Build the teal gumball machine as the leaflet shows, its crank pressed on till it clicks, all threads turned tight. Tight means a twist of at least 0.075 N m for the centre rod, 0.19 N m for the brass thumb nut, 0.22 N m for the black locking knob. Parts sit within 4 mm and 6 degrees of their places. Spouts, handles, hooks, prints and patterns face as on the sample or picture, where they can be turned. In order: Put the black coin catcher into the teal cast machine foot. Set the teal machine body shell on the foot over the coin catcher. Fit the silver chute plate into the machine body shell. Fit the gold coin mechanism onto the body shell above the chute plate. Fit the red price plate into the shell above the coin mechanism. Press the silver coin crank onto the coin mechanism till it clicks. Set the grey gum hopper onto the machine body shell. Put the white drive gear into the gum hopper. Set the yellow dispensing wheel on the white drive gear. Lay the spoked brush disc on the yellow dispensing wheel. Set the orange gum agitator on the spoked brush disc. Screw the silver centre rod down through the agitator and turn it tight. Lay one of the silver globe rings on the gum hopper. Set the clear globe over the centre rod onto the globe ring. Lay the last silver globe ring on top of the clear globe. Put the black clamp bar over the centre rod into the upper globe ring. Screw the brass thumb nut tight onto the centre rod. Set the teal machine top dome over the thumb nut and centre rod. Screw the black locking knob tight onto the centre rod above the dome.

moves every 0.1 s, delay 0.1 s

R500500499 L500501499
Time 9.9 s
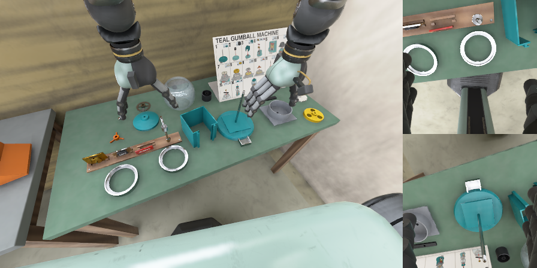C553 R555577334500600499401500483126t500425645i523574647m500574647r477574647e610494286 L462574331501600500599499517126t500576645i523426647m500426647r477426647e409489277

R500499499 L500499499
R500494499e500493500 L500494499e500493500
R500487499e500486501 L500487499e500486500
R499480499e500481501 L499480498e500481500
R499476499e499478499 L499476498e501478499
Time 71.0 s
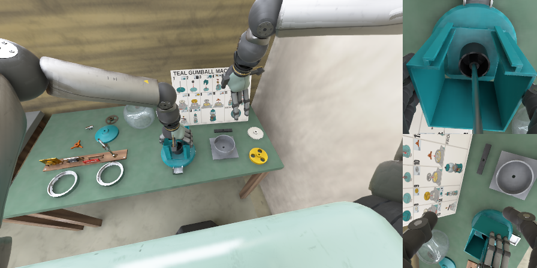C553 R530595369493594533540533415078t500451645i523602629m500547647r477602629e597511310 L472645347497599516400498494115t500568646i523435647m500435647r477435647e420533306

L500503498
L499501498
L498500497
L498499496
L497499495
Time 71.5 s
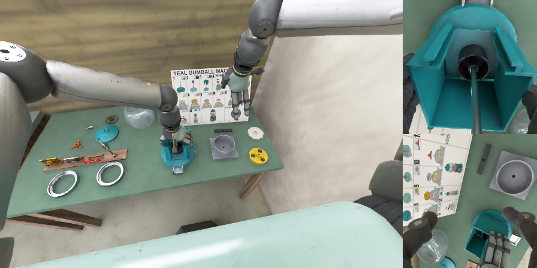C553 R530595369493594533540533415078t500451645i523602629m500547647r477602629e597511310 L471647346497599516400498494115t500568646i523435647m500435647r477435647e419534306

L497499496
L497500496502500499500
L498500496503500498500
L498500497503500498500t500465503m500523503r500525503
L499501498502500498500
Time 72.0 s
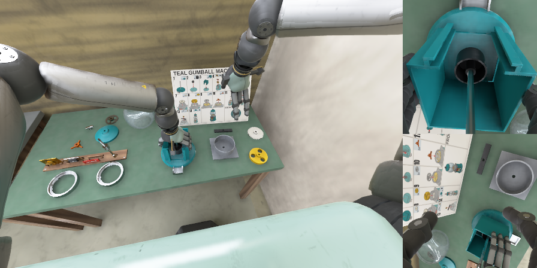C553 R530595369493594533540533415078t500451645i523602629m500547647r477602629e597511310 L470647345499598519400500494115t500568646i523435647m500435647r477435647e415534305

hold
L500500499502500499500
hold
hold
hold
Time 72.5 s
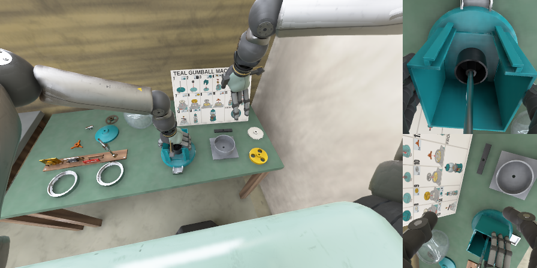C553 R530595369493594533540533415078t500451645i523602629m500547647r477602629e597511310 L470648345501598520400502494115t500569645i523435647m500435647r477436647e414535304

L500499499
L500501499
L500503499
L500503499
L500502499
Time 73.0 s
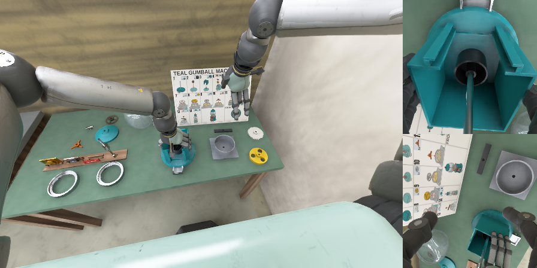C553 R530595369493594533540533415078t500451645i523602629m500547647r477602629e597511310 L470649345501598520400502494116t500569645i523435647m500436647r477436647e414536304

hold
hold
L500499499
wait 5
L501501499500500501500t500482504i500512502m500511502r500512502
L501502499499500501500t500501500i500500501m500500501r500500501
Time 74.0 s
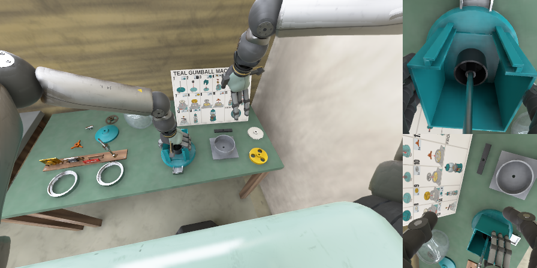C553 R530595369493594533540533415078t500451645i523602629m500547647r477602629e597511310 L470649345501598520400502494116t500569645i523435647m500436647r477436647e414536305

L501499499i500499500m500499500r500499500
L500496499
L500490499t500499501i500499500m500499500r500499500
L500483499t500500501
L500475499t500504500i500495500m500495500r500495500
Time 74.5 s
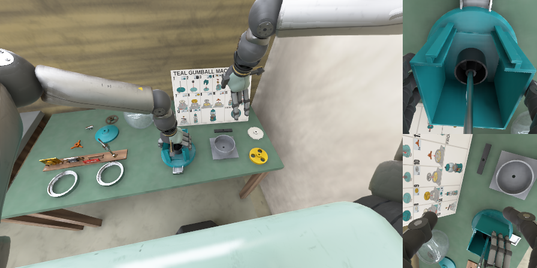C553 R530595369493594533540533415078t500451645i523602629m500547647r477602629e597511310 L470646345501598519400502494121t500572645i523433647m500433647r477434647e414533304

L499469499t500507499i500491499m500491499r500492499
L499462500t500505499r500492499e496474492
L499459499r500495499e497472491
L500461499e497476491
L500468499e498481492
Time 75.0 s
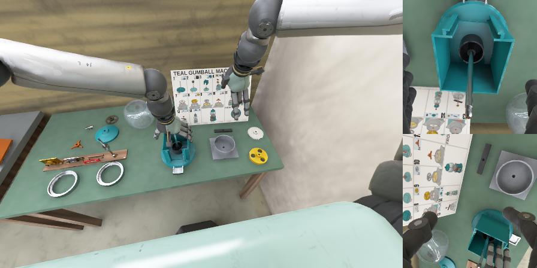C553 R530595369493594533540533415078t500451645i523602629m500547647r477602629e597511310 L470626345501598520400502494126t500577644i523424646m500424646r477424646e411520300

L500475499
L499484499
L500492499
hold
hold
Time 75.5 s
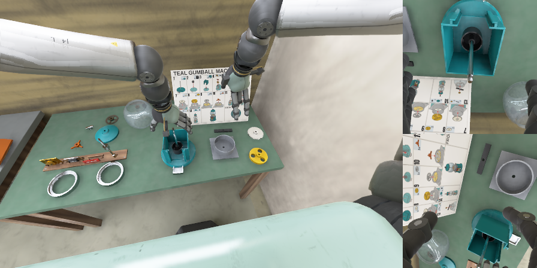C553 R530595369493594533540533415078t500451645i523602629m500547647r477602629e597511310 L470616345501598519400502494126t500578644i523424646m500424646r477424646e411516297

hold
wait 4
L497499501500503500500t500495501i500505501m500505501r500505501
L494498504500507501500t500492501i500508501m500509501r500509501
L490495506500511502500t500489501i500511501m500512501r500511501
L487493508499514502500t500489500i500511500m500511500r500511500
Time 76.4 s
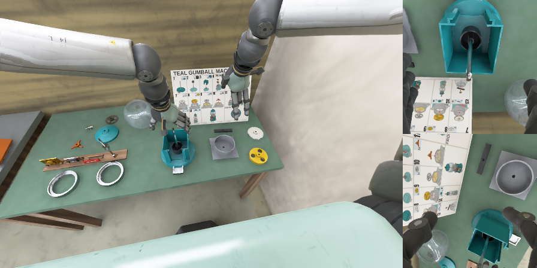C553 R530595369493594533540533415078t500451645i523602629m500547647r477602629e597511310 L468616346501598519400501502124t500572645i523430647m500431647r477431647e409515297

L485492510499516502500t500490500i500511500m500510499r500510499
L485492511499517503500t500492499i500511499m500510499r500510499
L484492511499518503500t500494500i500511500m500510500r500510500
L484492510499518503500t500494500i500511500m500511500r500510500e499491495
L484492510499517503500t500493500i500511500m500512500r500511500
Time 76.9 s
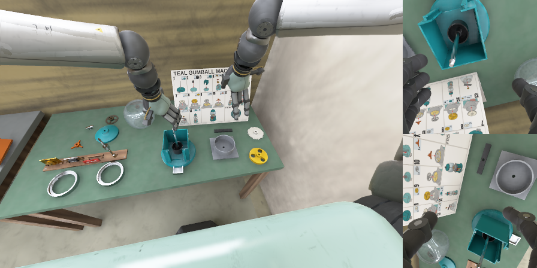C553 R530595369493594533540533415078t500451645i523602629m500547647r477602629e597511310 L460611352502599517406496533095t500560645i523447646m500447647r477447647e407511294

L485491511499517503500t500492500i500512500m500512500r500511500
L485492511499518503500t500491500i500512500m500512500r500511500
L484492511499518502500t500491500i500512500m500511500r500512500
L485492510499516502500t500490500i500512500m500512500r500512500
L487493508500514503500t500490500i500512500m500512500r500512500
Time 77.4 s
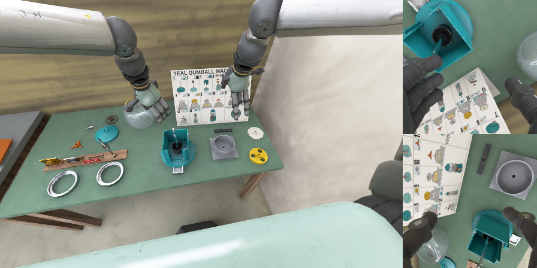C553 R530595369493594533540533415078t500451645i523602629m500547647r477602629e597511310 L451606359502599514422493563068t500549645i523464647m500464647r477463647e407508292

L491495506500511502500t500490500i500512500m500512500r500512500
L494497504500507501500t500490500i500505500m500505500r500505500
L497498501500504501500t500489500i500505500m500505500r500506500
Lt500489500m500502500r500503500
Lt500488500
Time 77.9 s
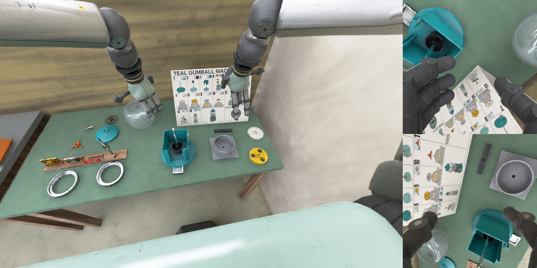C553 R530595369493594533540533415078t500451645i523602629m500547647r477602629e597511310 L447604362501599513433491574043t500536645i523475647m500475647r477475647e408507292

L500501499t500496498i500503499m500503499r500503499
Lt500486496i500508498m500508498r500508498
Lt500497500i500500501m500501500r500500499 B501504504
Lt500496500i500501500m500501500r500501500 B503514516
Lt500501502i500496501m500496501r500496501 B506528533
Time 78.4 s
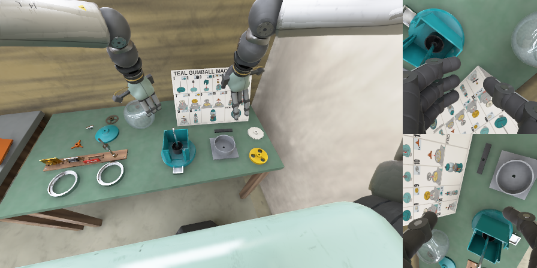C553 R529595369492594533540533415078t500451645i523602629m500547647r477602629e593511311 L447604362501599513433491574026t500524644i523480646m500480646r477480646e406507291

B508542548
L493502499 B509552559
B510556563
B510556564
B509551559
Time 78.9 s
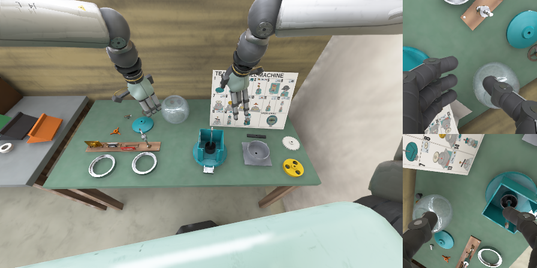C553 R530595369493594533540533415078t500451645i523602629m500547647r477602629e592510312 L447604362501599513433491574030t500525645i523477647m500477646r477477646e404507289

B507542550
B506531537
B503516519
hold
hold
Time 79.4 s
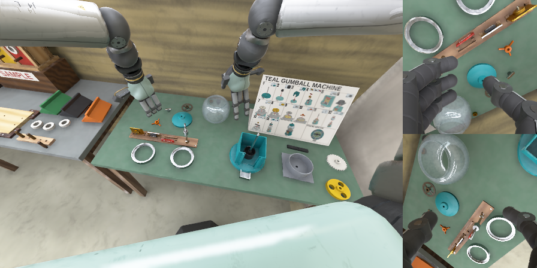C553 R530595369493594533540533415078t500451645i523602629m500547647r477602629e599510310 L448604362502599513433492574030t500525645i523477647m500477646r477477646e410507292

hold
hold
hold
hold
hold
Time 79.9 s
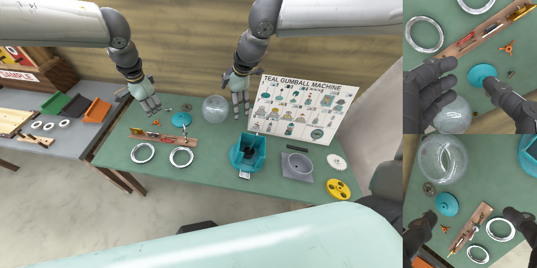C553 R530595369493594533540533415078t500451645i523602629m500547647r477602629e597511310 L447604362501599513433491574030t500525645i523477647m500477646r477477646e409507292

hold
hold
hold
L497507501500503500500
L495515503501507501500e496512505
